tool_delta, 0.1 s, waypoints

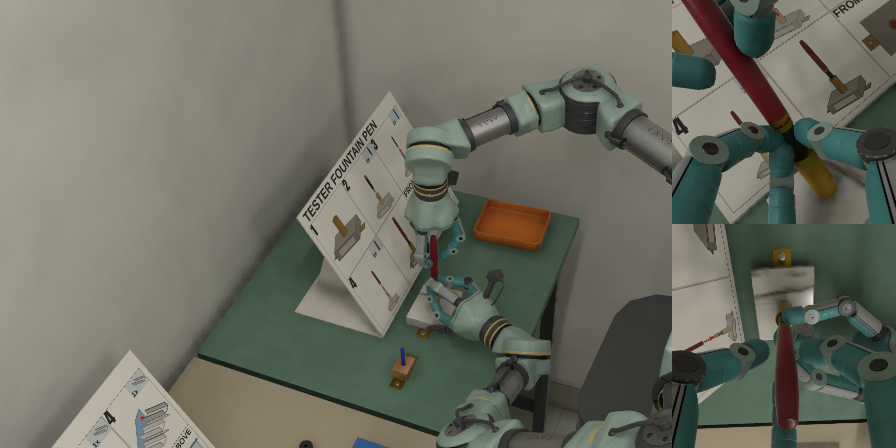R 69 1189 1244, 0 100 0, 52 0 -85, 25, tips 0 -21 146, 18 11 146, -18 10 147. L 68 1263 1236, -61 0 79, 79 0 61, 4, tips 0 16 145, 5 -5 144, -4 -4 142. Base. Camera 2166, -6 66 75, 100 9 0

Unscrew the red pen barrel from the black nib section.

R500500501500500596499t500500500i499499500m500500500 L499500499500500500522t500473483i471519472m526517475 B500500500
